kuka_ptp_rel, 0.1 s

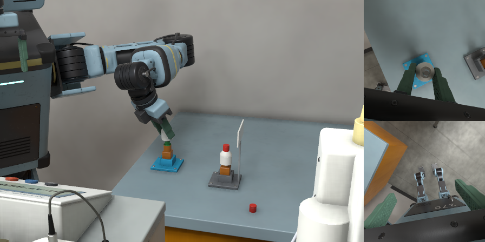R joints 138 8 -61 104 -58 113 -71, 299 0 337, 0 0 -100, 0 -100 0, 110. L joints 134 76 -107 138 82 -115 154, 328 418 107, -6 50 -87, 100 10 -1, 31. Torso joints 418. Base. Camera 1337 -179 561, -79 51 -34, 54 84 -1

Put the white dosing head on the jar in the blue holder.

R: PTP_REL {A1 0.07, A2 -0.05, A3 0.01, A4 -0.05, A5 0.03, A6 0.02, A7 0.02}
L: PTP_REL {A1 2.27, A2 -1.83, A3 -3.85, A4 0.33, A5 -0.54, A6 0.14, A7 1.87}
L: GRIP(25.4)
